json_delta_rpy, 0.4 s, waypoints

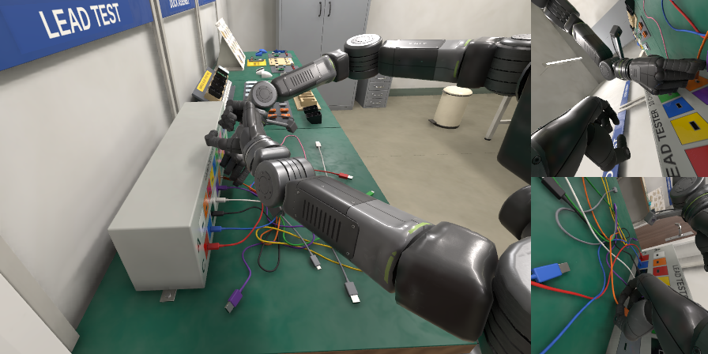R 634 -258 22, 47 0 -88, 1 100 0, 0, tips 17 45 107, 19 57 109, 6 44 68, -10 41 60, -21 40 55. L 656 -186 207, 89 -46 2, 45 86 -22, 10, tips 18 -29 106, 17 -65 108, 6 -43 74, -10 -41 66, -22 -39 60. Base. Camera 572 330 431, -3 -83 -56, -100 5 -2

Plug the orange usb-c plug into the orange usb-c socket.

{"right": {"position": {"x": 4.8, "y": 0.1, "z": -2.0}, "thumb": {"thumb_x": 0.8, "thumb_y": 4.2, "thumb_z": -2.2}, "index": {"index_x": 0.6, "index_y": -4.0, "index_z": -2.1}, "middle": {"middle_x": 0.0, "middle_y": 0.3, "middle_z": -0.4}, "ring": {"ring_x": -0.1, "ring_y": 0.2, "ring_z": -0.6}, "little": {"little_x": 0.4, "little_y": 0.1, "little_z": 0.2}}, "left": {"position": {"x": 0.1, "y": -0.1, "z": 0.0}, "thumb": {"thumb_x": 0.0, "thumb_y": 0.9, "thumb_z": 0.5}, "index": {"index_x": 0.0, "index_y": 0.9, "index_z": -0.5}, "middle": {"middle_x": -0.1, "middle_y": -0.2, "middle_z": 0.3}, "ring": {"ring_x": 0.0, "ring_y": 0.0, "ring_z": 0.1}, "little": {"little_x": 0.2, "little_y": 0.0, "little_z": 0.1}}}
